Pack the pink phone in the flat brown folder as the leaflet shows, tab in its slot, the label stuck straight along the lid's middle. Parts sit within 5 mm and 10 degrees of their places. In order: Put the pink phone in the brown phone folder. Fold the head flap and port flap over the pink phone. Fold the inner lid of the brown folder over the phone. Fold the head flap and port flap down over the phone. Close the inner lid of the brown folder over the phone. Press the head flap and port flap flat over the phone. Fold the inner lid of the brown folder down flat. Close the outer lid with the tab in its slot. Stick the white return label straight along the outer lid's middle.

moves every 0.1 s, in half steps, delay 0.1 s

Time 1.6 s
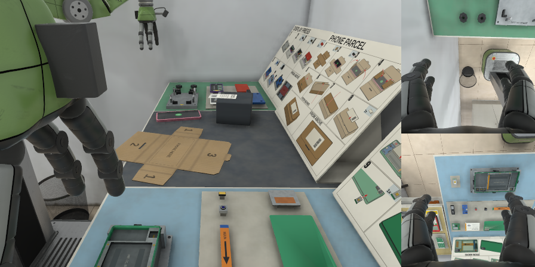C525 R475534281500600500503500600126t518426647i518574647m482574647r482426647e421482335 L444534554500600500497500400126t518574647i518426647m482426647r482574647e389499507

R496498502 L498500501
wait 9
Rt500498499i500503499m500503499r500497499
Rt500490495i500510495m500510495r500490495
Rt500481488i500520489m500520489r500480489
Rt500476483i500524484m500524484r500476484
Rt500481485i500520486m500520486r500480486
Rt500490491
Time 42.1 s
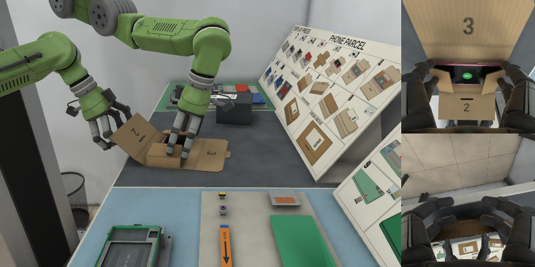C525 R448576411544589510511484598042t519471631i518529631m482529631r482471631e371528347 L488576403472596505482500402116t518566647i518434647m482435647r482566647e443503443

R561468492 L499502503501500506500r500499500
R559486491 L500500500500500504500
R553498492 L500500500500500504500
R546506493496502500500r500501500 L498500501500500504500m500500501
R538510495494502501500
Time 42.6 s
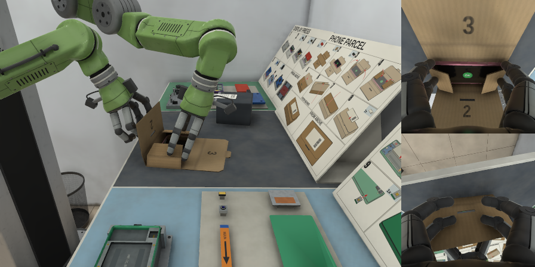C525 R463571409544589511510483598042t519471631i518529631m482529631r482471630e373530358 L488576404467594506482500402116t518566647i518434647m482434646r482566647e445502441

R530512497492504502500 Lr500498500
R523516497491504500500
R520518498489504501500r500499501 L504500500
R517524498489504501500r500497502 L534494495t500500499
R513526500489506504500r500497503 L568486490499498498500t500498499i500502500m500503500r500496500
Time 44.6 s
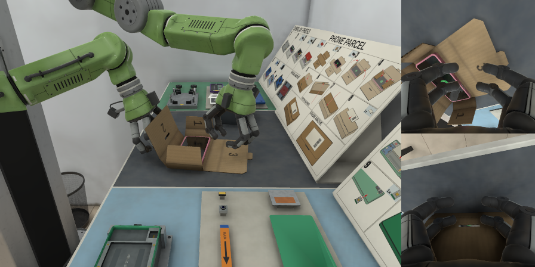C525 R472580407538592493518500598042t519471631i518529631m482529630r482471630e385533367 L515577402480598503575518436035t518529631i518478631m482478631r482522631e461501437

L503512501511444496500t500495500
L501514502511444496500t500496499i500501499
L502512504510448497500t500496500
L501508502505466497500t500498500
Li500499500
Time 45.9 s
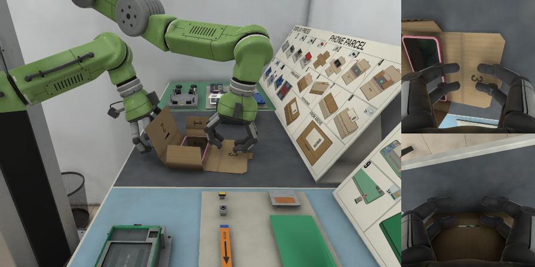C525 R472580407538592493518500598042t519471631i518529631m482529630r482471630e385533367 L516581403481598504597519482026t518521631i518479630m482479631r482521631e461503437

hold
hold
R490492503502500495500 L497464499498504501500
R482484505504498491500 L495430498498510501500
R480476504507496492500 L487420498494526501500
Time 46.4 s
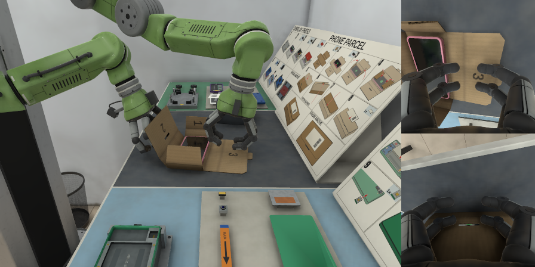C525 R471579407541591494517498598042t519471631i518529631m482529630r482471630e383533365 L516575403481598503596519479027t518521631i518479630m482479631r482521631e460502438

R483472502511496494500 L476436497490544503500
R488470502512496498500 L473450496489560504500
R489472501511494499500 L472460495487570505500
R489472501511494499500 L475470496487574505500
R489472501508496498500 L477478496487574505500
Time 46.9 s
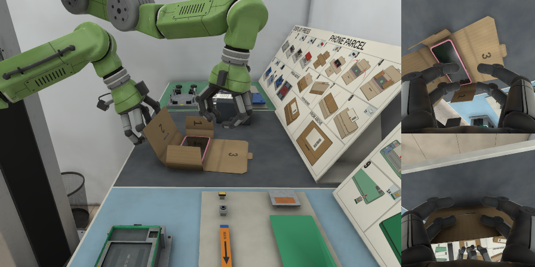C525 R468573408544590504513490599042t519471631i518529631m482529630r482471630e379532362 L510563402481598503577517438027t518521631i518479630m482479631r482521631e456500439

R492480502506498499500 L480484497487574505500
L481488499484574504500
L482492501484574504500
L485496501486574503500
L487496500485574501500
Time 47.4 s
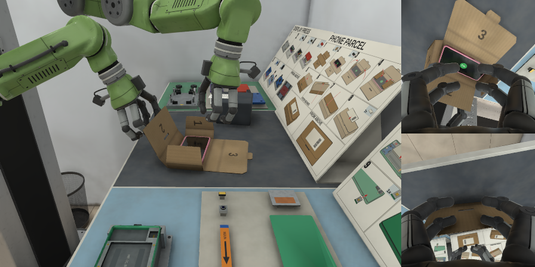C525 R467569408544589508512486598042t519471631i518529631m482529630r482471630e377531361 L505560401479598503516507401027t518521631i518479630m482479631r482521631e452496439

Re501498502 L487496500486570503500e492482502
L491496500490546503500
hold
L498500501
hold
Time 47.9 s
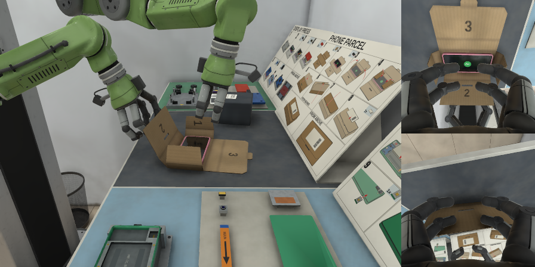C525 R467570408544589508512486598042t519471631i518529631m482529630r482471630e377531361 L504559401479598503482500402027t518521631i518479630m482479631r482521631e451494439

Lr500501500
Lt500510506i500490507m500490507r500510507
Lt500536511i500464513m500463513r500537513
Lt500562504i500436506m500435506r500565506
Lt500566491i500432492m500432492r500568492
Li500454487m500455486r500546486
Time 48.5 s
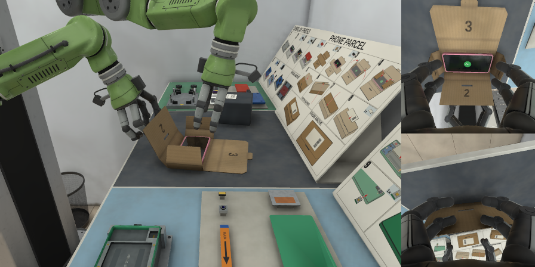C525 R467569408544589508512486598042t519471631i518529631m482529630r482471630e377531361 L504559401479598503482500402118t518568641i518433644m482432644r482568644e451494439

Li500476487m500477487r500523487
Lt500507495
hold
R498500501 L496498502
R495500503 L492500502 B502500500
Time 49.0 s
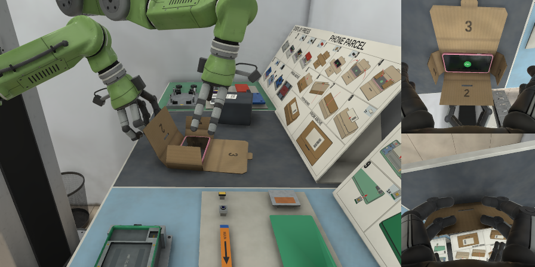C525 R467570408544589508512486598042t519471631i518529631m482529630r482471630e377531361 L504559401479598503482500402126t518601627i518398629m482398629r482602629e451494439

R489500504 L488500502 B504500500
R483500502 L484500504 B508500500
R479500503 L480498504 B510500500
R475500504 L473500505 B513500500
R472500506 L471500505 B514500500
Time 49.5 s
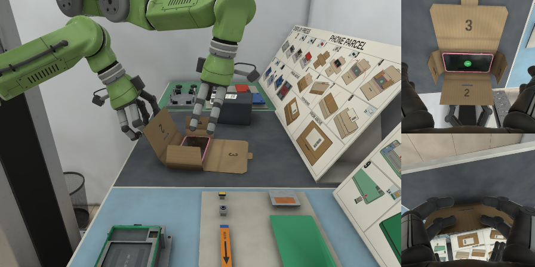C525 R466570408544589508512486598042t519471631i518529631m482529630r482471630e378531359 L503559401479598503482500402126t518601627i518398629m482398629r482602629e451495440

R469500506 L469498506 B516500500
R469500506 L469498506500500500500 B515500500
R469500506 L469500506 B514500500
R473498505 L473500505 B513500500
R475498504 L476498506 B511500500
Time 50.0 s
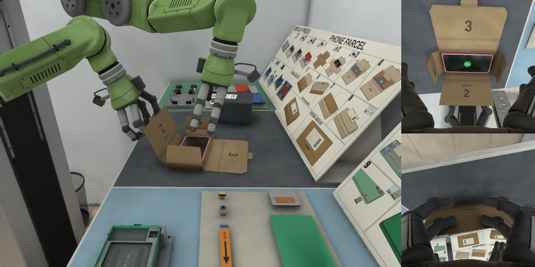C525 R466570408544589508512486598042t519471631i518529631m482529630r482471630e383529353 L504560401479598503482499402126t518601627i518398629m482398629r482602629e452497442

R481500503 L482498505 B508500500
B504500500
R495498503 L494498501
R496498502
hold
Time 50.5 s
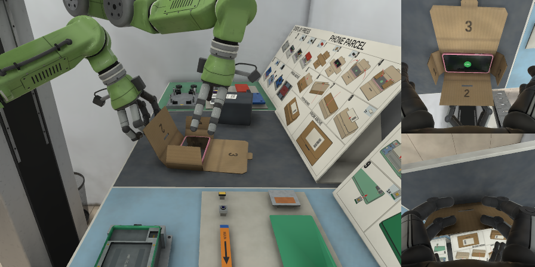C525 R466570408544589508512486598042t519471631i518529631m482529630r482471630e385529350 L504559401479598503482500402126t518601627i518398629m482398629r482602629e453498442

hold
hold
R498514501498500501500 L496526502
R499528503494502501500 L494550501
R503534501494502501500 L492560502
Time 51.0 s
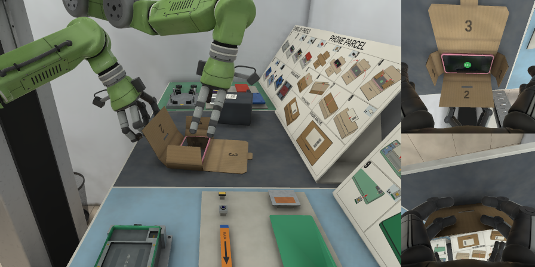C525 R466572408543590507512487598042t519471631i518529631m482529630r482471630e385529350 L503563401479598504482500402126t518601627i518398629m482398629r482602629e453498442

R507530501494502501500 L494550501
R504520500 L495544503
L496536502
L498520501
hold
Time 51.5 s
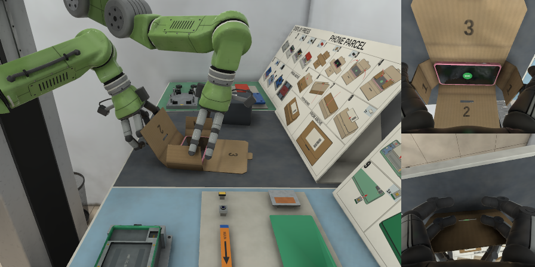C525 R467577408543590503513490599042t519471631i518529631m482529630r482471630e387530351 L502575401479598504482500402126t518601627i518398629m482398629r482602629e452505442

hold
Lt500497502i500503502m500503502r500497502
R498500501 Lt500491507i500510506m500510506r500490506
Lt500488510i500513509m500513508r500487508
Lt500488510i500513509m500512508r500494504
Lt500488509i500511508m500511508r500506497
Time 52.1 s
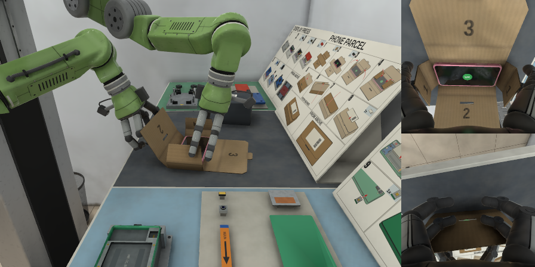C525 R467577408543590503513490599042t519471631i518529631m482529630r482471630e387530351 L502575401479598503482500402126t518592635i518408635m482407635r482593635e452505443

Lt500488508i500510506m500511507r500508495
Lt500488507i500512507m500501500
Lt500490505i500514506r500503497
Lt500492503i500512504
Lt500495501i500511502
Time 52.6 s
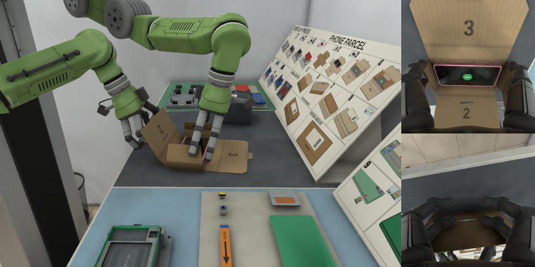C525 R467577408543590503513490599042t519471631i518529631m482529630r482471630e387530351 L502575401479598503482500402126t518576646i518423645m482414639r482600630e452505442

Lt500497500
hold
Li500501500
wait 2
Lt500504499i500501500m500501501r500499501
Lt500503500i500513503m500512506r500490507
Lt500508498i500500499m500502502r500497502
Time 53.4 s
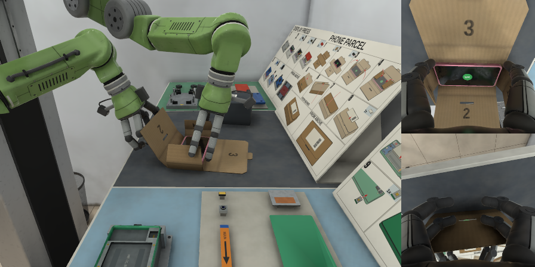C525 R467577408543590503513490599042t519471631i518529631m482529630r482471630e387530351 L502575401479598503482500402121t518572646i518435647m482412638r482600630e452505443

Lt500501501i500498499m500499500r500496502
Lt500494501m500496498r500504497
hold
Lt500493500
hold
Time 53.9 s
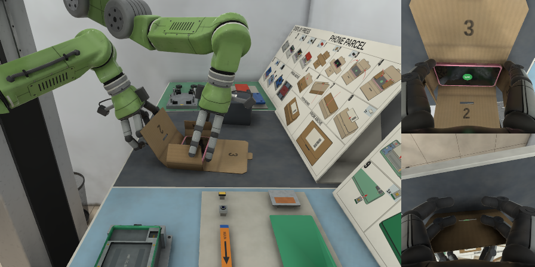C525 R467577408543590503513490599042t519471631i518529631m482529630r482471630e387530351 L502575401479598503482500402118t518569647i518435646m482413639r482599631e452505443

Lt500500499
Lt500502500
hold
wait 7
Lt500502500i500515503m500514506r500489507
Lt500489503i500534502m500532511r500474515
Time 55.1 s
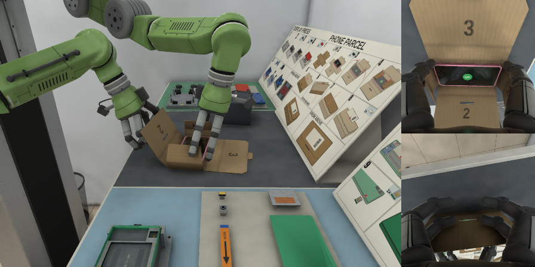C525 R467577408543590503513490599042t519471631i518529631m482529630r482471630e387530351 L502575401479598503482500402117t518570647i518437647m482414639r482598632e452505443

Lt500485504i500538501m500536511r500470516
Lt500492502i500519500m500520506r500483508
Lt500492501i500507497m500512505r500485505
Lt500508497i500466498m500491497r500491502
Lm500489496r500491502
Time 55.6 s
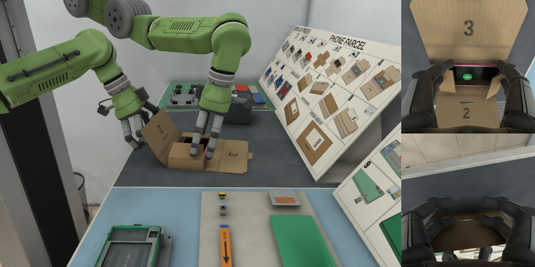C525 R467577408543590503513490599042t519471631i518529631m482529630r482471630e387530351 L502575401479598503482500402072t518556650i518468648m482444650r482571646e452505443

Lm500487495r500493501
Li500488498m500490496r500494501
hold
hold
Lm500500499r500498500
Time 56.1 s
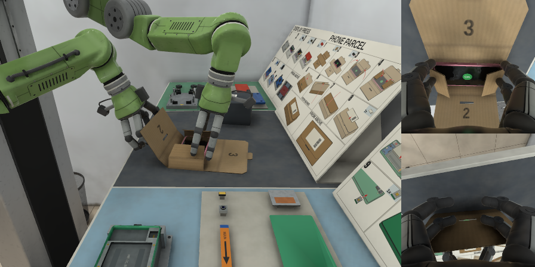C525 R467577408543590503513490599042t519471631i518529631m482529630r482471630e387530351 L502575401479598503482500402115t518566647i518435647m482429644r482563647e452505442

Lm500502501r500499500
Lm500503502
R500498500 L500500500501500502500m500504502r500501500
R502496499 L500504500502500504500m500505502
R506494499 L499506498502500508500m500505502r500501500
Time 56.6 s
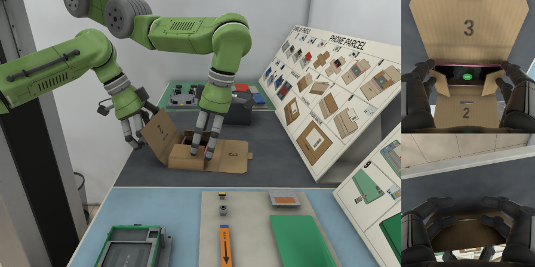C525 R468577408543590503513490599042t519471631i518529631m482529630r482471630e387530351 L502575401478598504482500402115t518566647i518434647m482431645r482563647e453505442

R512492498502500499500 L499506498501500511500r500501500
R520488498505498497500 L499506498501500515500m500504501r500501500
R528482496510496497500 L500506500501500515500r500502500
R533482493511494499500 L500504500501500511500
R539486492508496498500 L498502501
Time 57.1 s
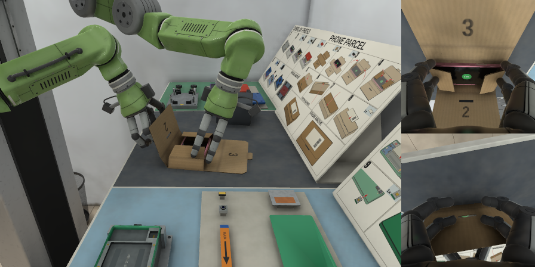C525 R474573407544589509511485598042t519471631i518529631m482529630r482471630e386530354 L502576401467594506482500402115t518566647i518434647m482436647r482566647e460502438

R540490494 L496500502501500502500
R537496496500500500500
R532502496496502500500 Lm500500501
R528508496492504502500
R521508497r500499501
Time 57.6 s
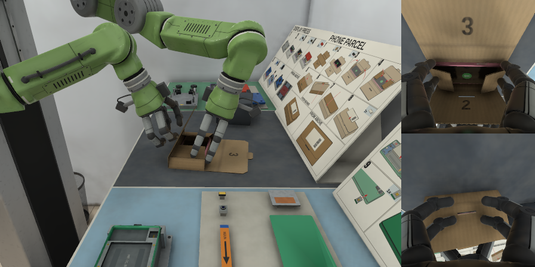C525 R482573405544590508512486598042t519471631i518529631m482529630r482472629e391531360 L502576401466594506482500402115t518566647i518434647m482435647r482567646e460501438

R511504499496502500500 Lm500501500
hold
Lr500499500
Rr500497502 Lt500500499
R500502500 L497502499500502504500
R503504501498500501500 L500504500502502512500
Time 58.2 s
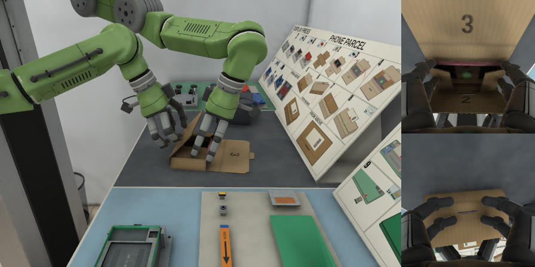C525 R484574405544590506513488598042t519471631i518529631m482529630r482472630e393532361 L502576401466594506483500402115t519565647i518434647m482435647r482566646e460502438

R504506500496500500500e506500503 L500504500503500521500t499501500e542488482
R504508500496502500500r500496503e509500504 L500506500503500523500r500499501
R504508500496502500500e509500504 L502500499503500519500m500500499e541492482
R503506501496502502500e510502506 L506488499501500511500
R502508499495502503500 L517480498498500501500t499501500m500499500
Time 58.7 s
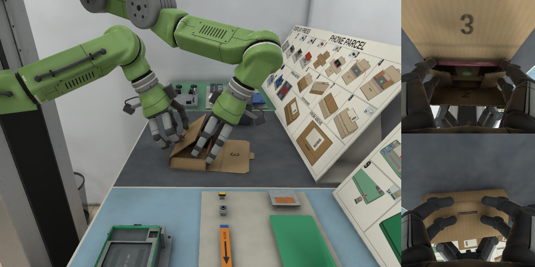C525 R485575405544590503514491599042t519471631i518529631m482529630r482471630e394532362 L503577401452587509482500402115t519565646i518434647m482435647r482566647e470499434

R502510499494502501500r500496502 L534480495498502492500r500499500
R504516498492504502500 L547484495498502483500r500500499
R504520498492504502500 L555480493497500477500t501500500
R504522498493504504500 L553478496496496472500
R502518499494502506500 L549476498499488469500
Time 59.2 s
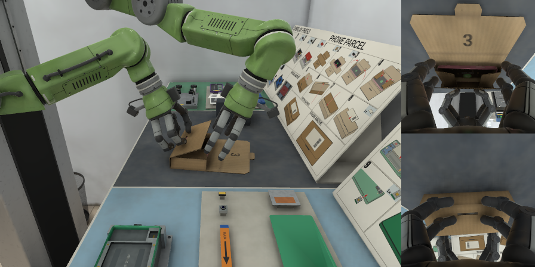C525 R487578404543590495517497599042t519471631i518529631m482529630r482471631e398532364 L513572399461592507482500402116t518566646i518434647m482434647r482565646e473497433

R499512498497502506500 L542480502503480471500
R497508499498502505500 L531486503504476477500
R497508499500500504500r500496502 L521492505503480485500
hold
hold
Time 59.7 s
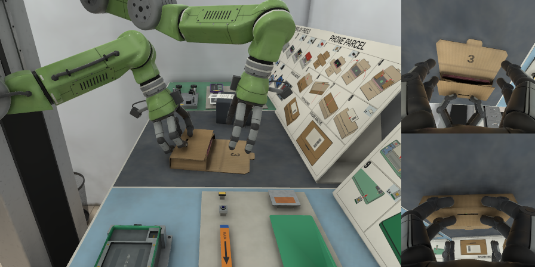C525 R487579404539592493518500598042t519471631i518529631m482529630r482471630e400532365 L522569399478598504498504400116t519566646i518434647m482434647r482565646e470499435

Rm500501501 L498500501500500500500
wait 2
Rr500496503 Lt500502500i500498500m500498500r500502500
Lt500505500i500495500m500495500r500505500
Rm500502501 Lt500507500i500493500m500493500r500508500
Li500494500m500494500
